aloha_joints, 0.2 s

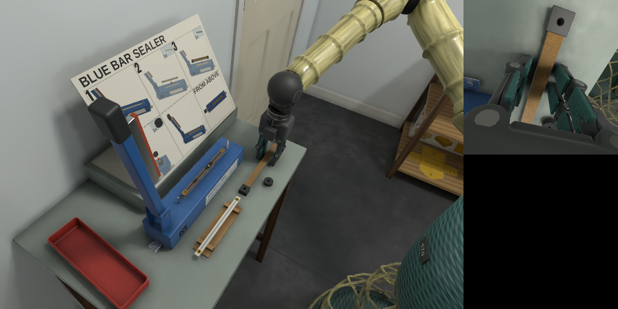R joints 127 47 51 124 -74 -69 -18, 605 -184 21, 0 1 -100, -99 12 0, 36. Torso joints 459. Camera 503 452 657, 23 -66 -72, -91 -40 8
[2.218, 0.815, 0.892, 2.158, -1.288, -1.196, -0.313, 0.32, 0.459]

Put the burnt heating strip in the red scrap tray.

[2.245, 0.817, 0.900, 2.154, -1.258, -1.215, -0.326, 0.32, 0.459]
